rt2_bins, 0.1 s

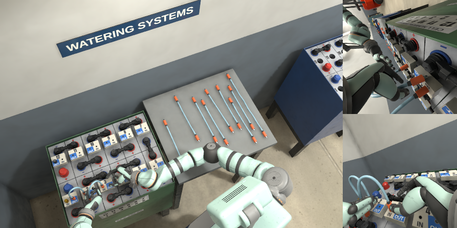R 546 248 942, 20 87 -46, 97 -22 -1, 14, tips 13 21 104, 12 58 105, 6 36 62. L 562 338 938, 89 -10 -44, 12 99 3, 9, tips 13 -24 104, 13 -54 106, 5 -37 62. Base. Camera 95 301 2394, 33 -29 -90, -63 -78 2

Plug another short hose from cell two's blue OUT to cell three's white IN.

0 128 128 128 128 128 128 212 128 128 128 128 128 128 128 128 128 126 130 128 128 128 128 228 128 128 128 128 128 128 128 128 128 128 128 128
